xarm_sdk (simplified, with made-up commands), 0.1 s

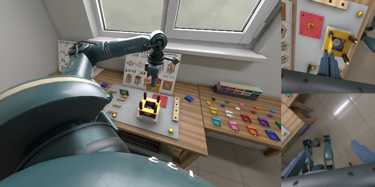R 361 -208 382, 0 0 -100, 0 -100 0, 110. L 415 334 217, 0 0 -100, -87 -50 0, 2. Base. Head 48 42. Camera 85 63 530, 49 56 -67, 75 -66 0
right.set_servo_cartesian([361.0, -208.0, 382.1, 180.0, 0.0, 0.0])
right.set_gripper_position(850)
left.set_servo_cartesian([414.7, 334.1, 216.6, -179.9, 0.1, -59.9])
left.set_gripper_position(15)
base.move(0.0, 0.0, 0.0)
head.move(48.4, 41.9)

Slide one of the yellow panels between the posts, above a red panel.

right.set_servo_cartesian([360.9, -208.0, 382.3, 180.0, 0.0, 0.0])
left.set_servo_cartesian([414.3, 334.6, 213.9, -179.8, 0.0, -59.9])
left.set_gripper_position(0)
